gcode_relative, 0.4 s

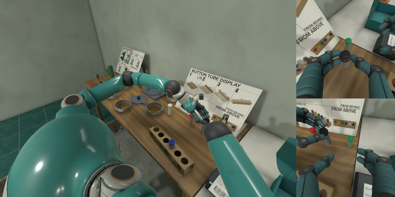R 520 -283 160, 65 18 -74, 28 -96 1, 55, tips 0 -37 145, 12 36 147, -12 36 147. L 585 -179 150, 37 -63 -69, -87 -49 -2, 23, tips 0 20 145, 12 -20 146, -12 -19 147. Base. Camera 71 -423 646, 48 67 -57, 79 -61 -6

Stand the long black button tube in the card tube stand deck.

T1 G91 G1 X0.0 Y0.0 Z0.0 A0.0 B0.0 C0.0 S55.5
T2 G91 G1 X-89.1 Y-19.0 Z5.5 A0.4 B-0.2 C-6.7 S7.2
T2 M100 (thumb) 0.0 -1.3 -1.1
T2 M100 (index) 0.0 2.5 -1.2
